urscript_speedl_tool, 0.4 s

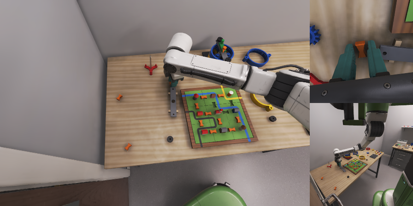R 85 626 404, 0 100 1, 27 1 -96, 24. Base. Head -30 65. Camera 645, 0 91 42, 100 0 0

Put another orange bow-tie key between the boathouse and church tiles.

speedl(in_tool([-0.001, 0.000, 0.001, -0.01, 0.00, 0.01]), a=5)
rq_move(230)
set_base([0.000, 0.000, 0.000])
set_head([0.00, 0.00])
